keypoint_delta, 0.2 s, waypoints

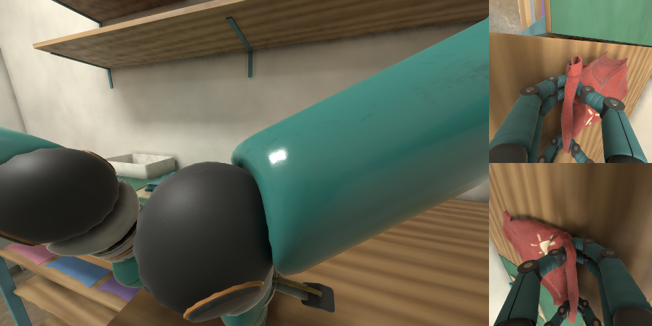R 21 252 201, 16 84 52, -24 55 -80, 0, tips 0 -8 144, 12 8 147, -12 8 147. L -109 252 242, 16 84 52, 25 -54 80, 2, tips 0 11 145, 12 -8 147, -12 -8 147. Base. Head 18 14. Camera 286, 0 24 97, 100 0 0

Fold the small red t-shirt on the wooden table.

R503501503500500499500500499t500524486i500477488m500480489 L503500503498504496501499503t500474485i500522488m500523488 B493503499
